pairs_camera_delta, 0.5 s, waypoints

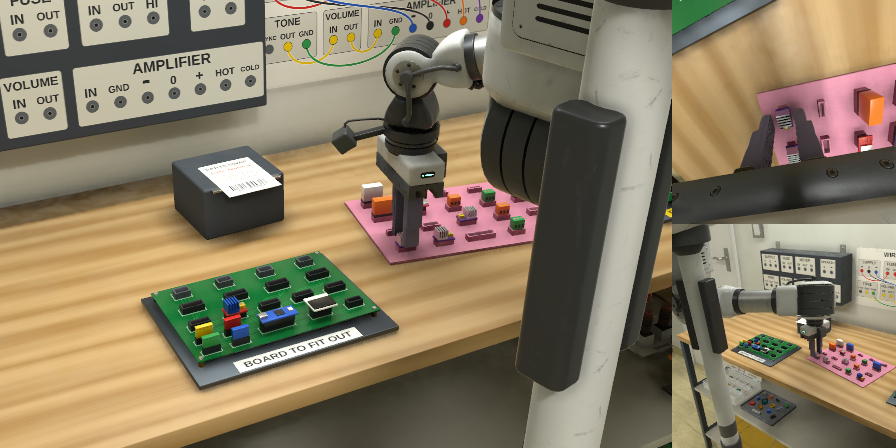R 90 10 1255, -2 88 47, -32 -45 83, 24. Base. Camera 628, 2 -88 -47

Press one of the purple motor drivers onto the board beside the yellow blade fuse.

position x=+0 y=+3 z=+1 rotation rx=+0.0 ry=+0.4 rz=+0.3 grip=-24 | base forward=+0 left=+0 turn_left=+0.0
